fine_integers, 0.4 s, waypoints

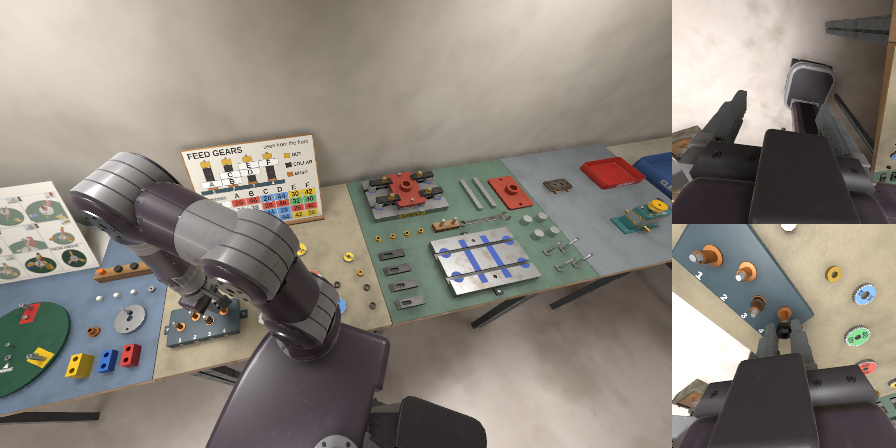R 356 -204 97, 0 0 -100, 2 -100 0, 20. L 356 284 237, 0 0 -100, 0 -100 0, 94. Base. Head -72 54. Camera -36 -69 826, 18 -55 -81, -95 -30 0
35584,-20353,9715,31408,391,8,1978,35631,28356,23676,31411,-2,-27,9400,0,0,0,-12627,9502

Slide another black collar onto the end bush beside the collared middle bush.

35606,-20334,8347,31394,358,11,0,35667,28372,23658,31409,-1,-17,9400,12,-1,-2,-12624,9502
